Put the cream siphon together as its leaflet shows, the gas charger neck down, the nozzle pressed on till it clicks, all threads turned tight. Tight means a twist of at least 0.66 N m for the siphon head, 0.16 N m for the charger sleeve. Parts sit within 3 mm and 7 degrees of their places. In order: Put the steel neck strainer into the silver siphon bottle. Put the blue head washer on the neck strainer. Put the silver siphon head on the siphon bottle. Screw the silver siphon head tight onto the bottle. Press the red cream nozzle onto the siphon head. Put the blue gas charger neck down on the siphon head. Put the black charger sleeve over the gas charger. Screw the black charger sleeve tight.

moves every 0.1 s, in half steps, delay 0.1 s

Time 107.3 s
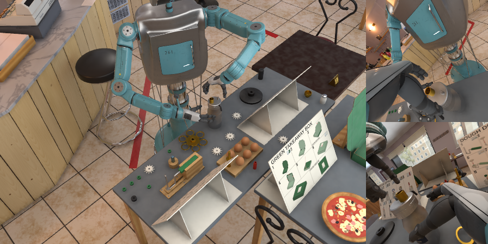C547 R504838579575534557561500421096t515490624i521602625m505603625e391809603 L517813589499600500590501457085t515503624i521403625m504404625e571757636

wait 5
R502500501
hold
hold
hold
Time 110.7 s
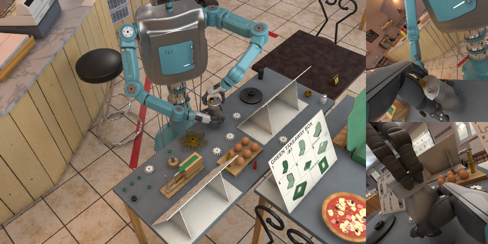C547 R518852589574534559562500422089t516496624i521602625m505599625e406817611 L515828588500600500600500498076t515499624i521407625m504408625e577762641

Rm500495500 Lt500495500m500505500
Rm500495500 Lt500495500i500504500m500505500
Rm500495500 Lt500501500i500505500m500505500
Rm500495500 Lt500501500i501500500m500499500
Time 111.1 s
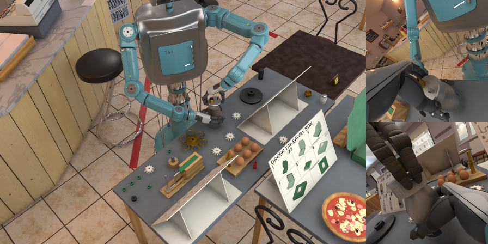C547 R518852589573534559562500422088t515494624i521602625m504592625e406817610 L515828588500600500600500498067t515495624i521412625m504413625e577762641

Rt500501500m500495500 Lt500487500i500506500m500503499
Rm500495500 Lt501473498i500514500m500507499
Rm500495500 Lt502464494i499521498m500512498
Rt500513502i500495502m500497500 Li499521498
R499500502t501527502i500486503m500494499 Lt502466494i499522497m500514498
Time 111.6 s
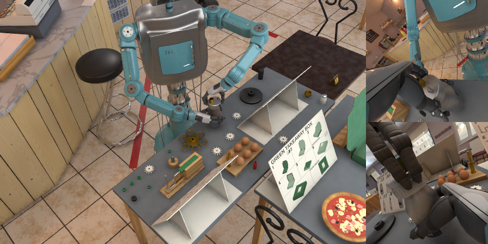C547 R518852589573534559562500422085t515494624i521602626m504587625e406817610 L515828588500600500600500498064t515492624i521414626m504414625e577762641

Rt501537500i500479503m500490498
Rt501532499m500487498 Lm501513498
Rt501531498i500483502m500484497 Lt502465494
hold
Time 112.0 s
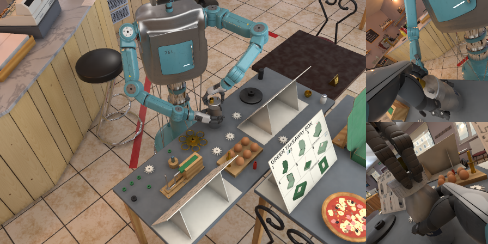C547 R518852589573534559562500422072t515503625i521594627m504587625e405817611 L515828588500600500600500498063t516492625i521415625m504414625e577762641

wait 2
L500502500500504500500
L500504500500508500500
L500506500500510500500
L500508500500510500500
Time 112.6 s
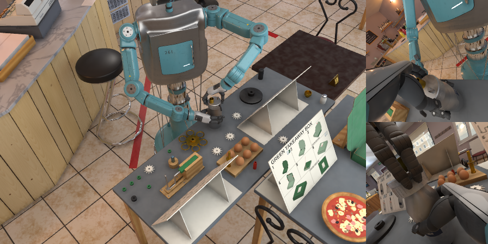C547 R518852589574534559562500422072t515503625i521594627m504587625e406817611 L515828588500600500600500495063t517493625i521415625m504415625e576762641

L500508500500512500500t499465493
L499508502500516500500
L501508503502516501500t496465494
L501508503502516501500
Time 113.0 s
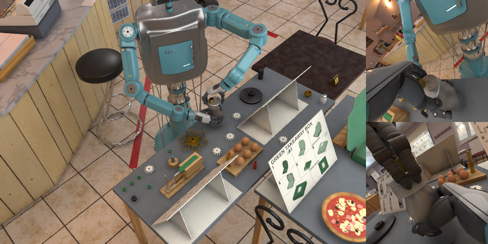C547 R518852589574534558562500421072t516503625i521593627m504587625e406817611 L515828588500600499599500487063t520493624i520415625m503415625e575762640

L501508503502514501500
L501508503500512500500t493465494
L501508503500510500500
Rt499530499i500486502m501485498 L501508503502510501500t490465494
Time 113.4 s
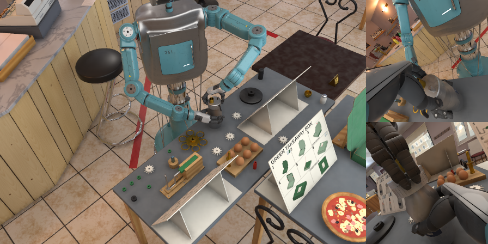C547 R518852589575534557561499421072t516503625i521593627m504587625e405818611 L515828588500600500598500481063t521493625i520414625m503416625e574763638

L501508503502510501500
R501500498500500500500 L501500498500500500500t489465493m503511499
R500500500
Lt488465493i501522498
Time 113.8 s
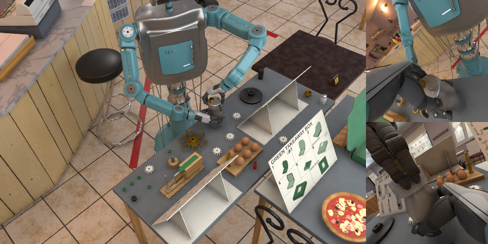C547 R518852589576534555559499419074t516502625i521596627m504586625e405818611 L515828588501600500598499482063t519493625i520414625m503415625e574763638

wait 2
Rt498526500i500486502m500488499 Lt492470495i501519498m502510498
Rt499511501i500494501m500495500 Lt495488499i500508500m501504499
Rt500499500i500501500m500501500 Lt500501500i500499500m500499500
Rt500499500
Rt500499500i500501500m500501500 Lt499501500i500498500m500498500
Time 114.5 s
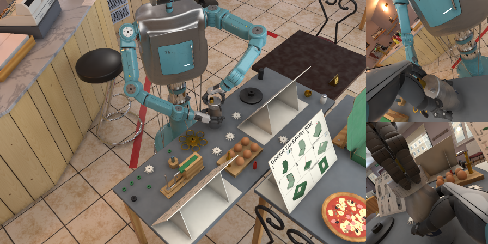C547 R518852589576534556560499420078t516500625i521598626m504588626e405818611 L515828588500600500598500482066t520494624i520413625m504414625e574763639

Rt500499500i500499500m500502500 Lt498501500i500498500m500498500
Rt500496500i500499500m500505500 Lt498504500i500496500m500495500
Rt500490498i500503499m500516499 Lt497510500i500491500m500491500
Rt499489498i500506498m500516500 Lt497508500
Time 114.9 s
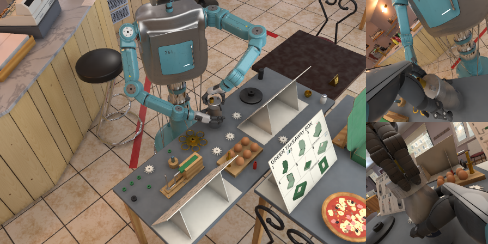C547 R518852589575534557561499421085t516495624i521599626m504592626e405818611 L515828588500600500598500480073t519497624i520409625m504410625e574763638

Rt499491497i501508497 Lt497504500i501496500
Rt499497499i501508497
Rt500501501i501508498 Lt499499500
Ri500506498
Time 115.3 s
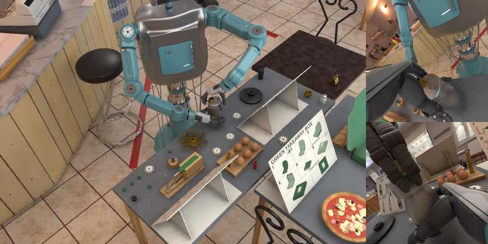C547 R518852589575534557561499421096t515486622i521604625m504606626e405818611 L515828588500600500598500480085t516504624i521403625m504404625e574763638

Ri500501500
hold
hold
Rt500502501
L500492500
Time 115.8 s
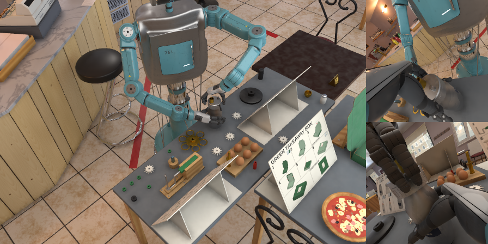C547 R518852589575534557561499421096t515487623i521607624m504606626e405818611 L515828588500600500598500480085t516503624i521403625m504404625e574763638

L500480500
R491496491 L500466500
R479490484 L500456500
R464484472t500499500 L500452500
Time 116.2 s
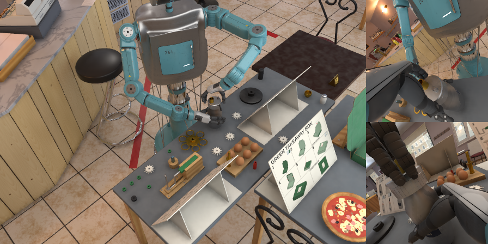C547 R517852589575534557561499421096t515489623i521606624m504606626e405818611 L515824588500600500598500480085t516503624i521403625m504404625e574762639

R452478465 L499454502
R448472460 L500462500e501474503
R448466460 L500472500e501480503
R458456467 L500484500
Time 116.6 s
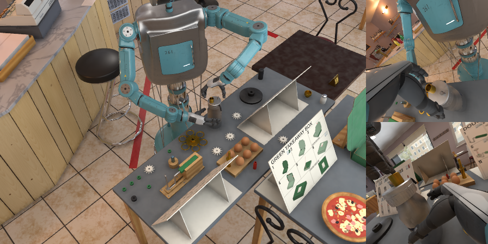C547 R508848582575534557561499421096t515488623i521606624m504606626e397815608 L515815588500600500598500480085t516503624i521403625m504404625e575757639

R472448478
R487450490
R495460496
R500478500
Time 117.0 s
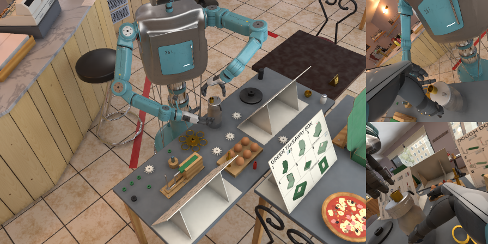C547 R502838577575534557561499420096t515488623i521606624m504606626e390809604 L515813588500600500598500480085t516503624i521403625m504404625e575756639

hold
hold
R500484500e494484489 L500484500
R500468500 L500468500
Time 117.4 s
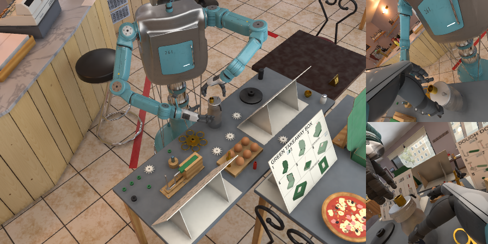C547 R502835577575534557561499421096t515488623i521606624m504606626e389808603 L515813588500600500598500480085t516503624i521403625m504404625e575756639

R498460499 L500462500
R500468500 L500468500
R500482500 L500480500
hold
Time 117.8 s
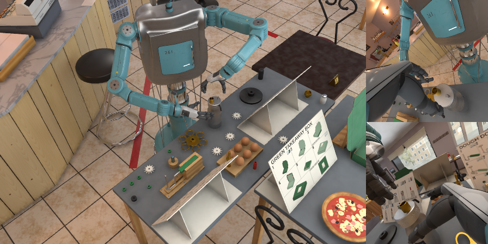C547 R502829577575534557561499421096t515488623i521606624m504606626e387802599 L515806588500600500598500480085t516503624i521403625m504404625e575753640

R500498500
hold
hold
hold
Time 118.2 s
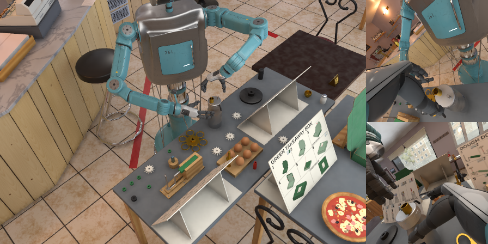C547 R502828577575534557561499421096t515488623i521606624m504606626e387802599 L515805588500600500598500480085t516503624i521403625m504404625e575753640

hold
B502498500
B507493501
B514486503
B523479505
B530472507
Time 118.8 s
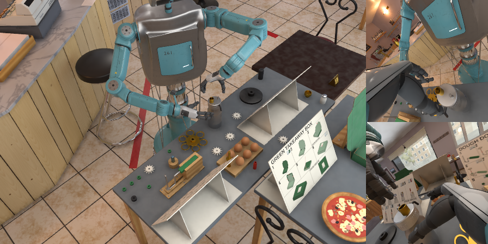C547 R501827574575534557561499421096t515488623i521606624m504606626e385802595 L514805585500600500598500481085t516503624i521403625m504404625e573753637

B536466508
B541462508
B545458509
B547456510
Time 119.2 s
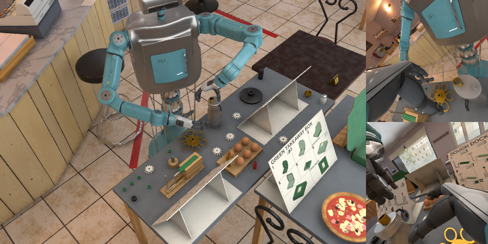C547 R493828557573534559563499422096t515488623i521606624m504606626e377802575 L506805568500600500599500483085t516503624i521403625m504404625e564753621

B548454510
B549454510
L500500500 B548456510
B545458510
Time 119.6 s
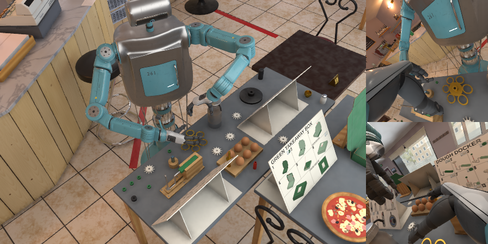C547 R483828532572534561565499424096t515488623i521606624m504606626e367802547 L496805544500600500599500486085t516503624i521403625m504404625e552753599

B541461509
B537465508
B531471506
B524477505
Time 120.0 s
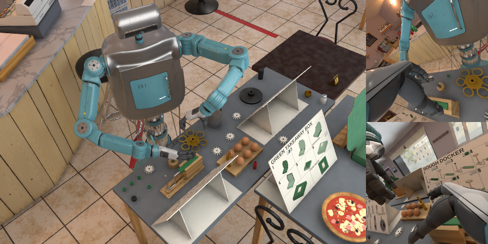C547 R475828510570534563567499426096t515488623i521606624m504606626e359802523 L488805522500600500599500489085t516503624i521403625m504404625e543753579

B517484504
B509491502
hold
hold
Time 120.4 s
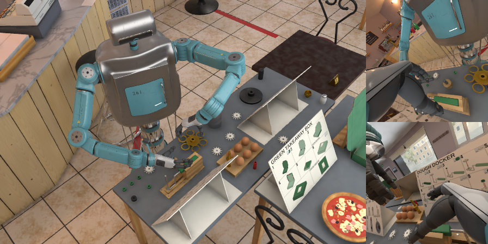C547 R472828501569534564568499427096t515488623i521606624m504606626e355802512 L484806513500600500599500490085t516503624i521403625m504404625e539753571

hold
hold
hold
hold
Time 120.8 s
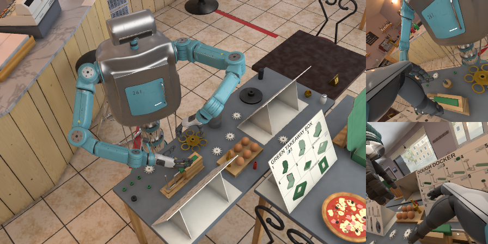C547 R472828502569534564568499427096t515488623i521606624m504606626e355802512 L485805514500600500599500490085t516503624i521403625m504404625e539753571

hold
L500476500500496500500t500498500i500502500m501502500
L500448500500492500500t500492500i500508500m501508500
L500416500500488500500t500488500i500512500m500512500
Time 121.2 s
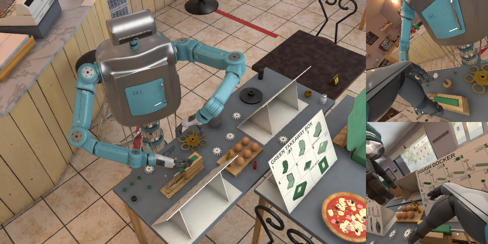C547 R472828501569534564568499427096t515488623i521606624m504606626e355802512 L484804513500600500600500491084t516503624i521404626m504404625e539753571

L500396500500484500500t499489500i500511500m500512500e499448513
L504382502500480500500t499489500i500511500m500512500e497438516
L512386503500472500500t500490500i500512500m500512500
L541426508500454500500t500490500i500512500m500512500
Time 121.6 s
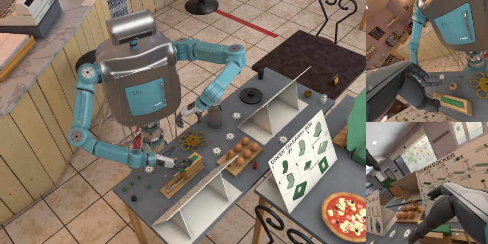C547 R472828501569534564568499427096t515488623i521606624m504606626e355802512 L485784513500600500600500502057t515490625i521417626m504418625e539743574

L573472514500434500500t500491500i500505500m500505500
L595514519500424500500t500492500i500506500m500505500e549504600
L600536522500422500500t500495499i500506499m500503499
L600546522500422500500t500499500i500503500m500502500
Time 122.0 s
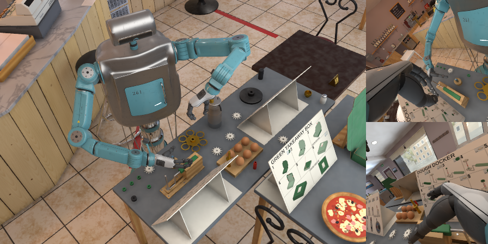C547 R472828501569534564568499427096t515488623i521606624m504606626e355802512 L498775516501600500590499543036t515479625i521428626m504428625e546739588

L598546521500422500500t500497499i500503499m500501499
L600546522499422502500t501487497i499507498m500504499
L600546522500422500500t500498500i500501500m500501500
L600548522500420500500t500494499i500503500m500502500
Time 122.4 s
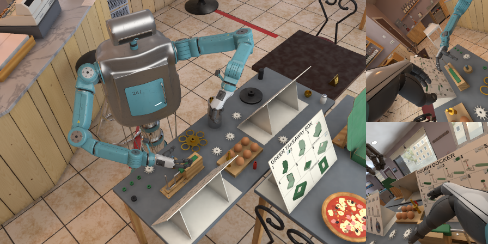C547 R472828501569534564568499427096t515488623i521606624m504606626e355802512 L518785520500600500554500584026t515473624i521434624m504431624e552745608

L599548519500420500500t499507501i500495501m500498501
L601546520500422500500t500505501e501518547
L601546520501422498500
L601546520501420498500
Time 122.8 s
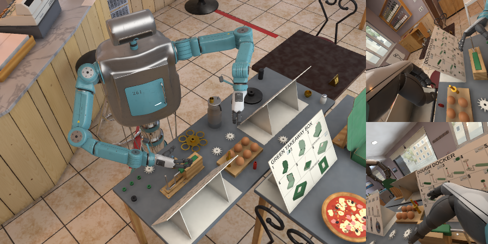C547 R472828501569534564568499427096t515488623i521606624m504606626e355802512 L536794524499600500507500600024t515472623i521434625m504432625e553751620

L599548519501420498500
L594552517501420498500
L582556509501420498500
L552568489501420498500
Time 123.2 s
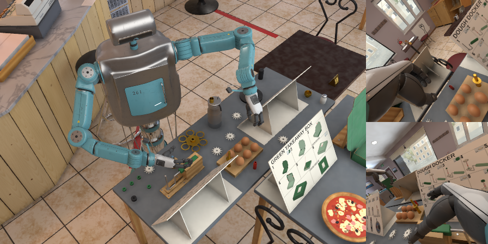C547 R472828501569534564568499427096t515488623i521606624m504606626e355802512 L559805529499600500446499584030t515476624i521431625m504431625e553754623

L521582468501422498500e498488404
L498594453501422498500e490492370
L488598446501420498500
L484600444501420498500
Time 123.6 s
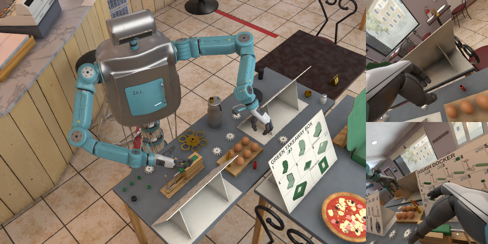C547 R472828501569534564568499427096t515488623i521606624m504606626e355802512 L566821524499600500410499543030t515476624i521431625m504431625e553753605

L484598444501422498500
L484596449501426498500
L483592457498434499500
L486576474498454499500
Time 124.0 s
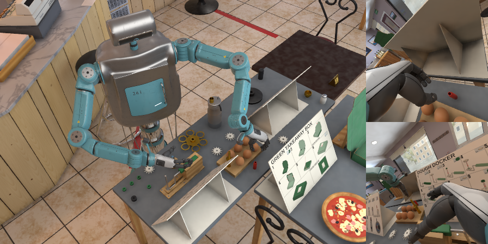C547 R472828501569534564568499427096t515488623i521606624m504606626e355802512 L563841513500600501401500489030t515476624i521431625m504431625e543762576

L494554489498474499500
L499528497
L500510500500498500500
hold
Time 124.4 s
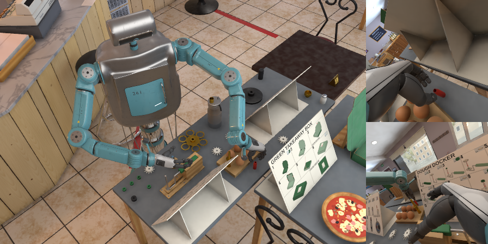C547 R472828501569534564568499427096t515488623i521606624m504606626e355802512 L562853510500600500406500466030t515476624i521431625m504431625e534772566

hold
hold
L500500500
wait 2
L501510498e493500492
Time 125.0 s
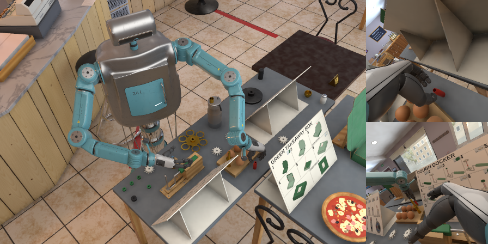C547 R472828501569534564568499427096t515488623i521606624m504606626e355802512 L562853510500600500406500466030t515476624i521431625m504431625e534772566

L503520497501500498500
L503528497
L501534498
L501532498
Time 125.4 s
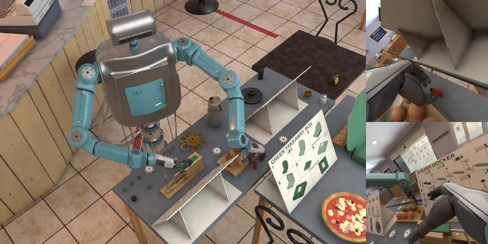C547 R472828501569534564568499427096t515488623i521606624m504606626e355802512 L562857509500600501406500466030t515476624i521431625m504431625e532774565

L501526498
L500520500
L500516500
hold
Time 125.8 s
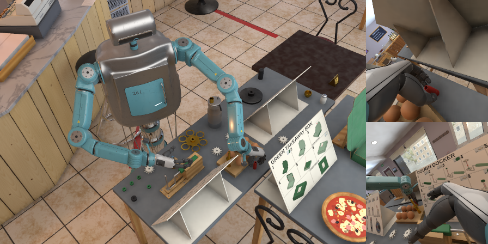C547 R472828501569534564568499427096t515488623i521606624m504606626e355802512 L562862509500600500406501466030t515476624i521431625m504431625e530778563

L500504500
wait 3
Lt500494500i500504500m500505500
hold
Lm500505500
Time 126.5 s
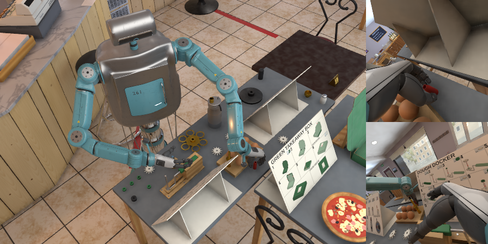C547 R472828501569534564568499427096t515488623i521606624m504606626e355802512 L562863509500600500406501466028t515475624i521432625m504431625e529779563

Lt500496500i500504500m500505500
Lt500496500i500504500m500505500
Li500504500m500505500
Lt500496500i500504500m500505500
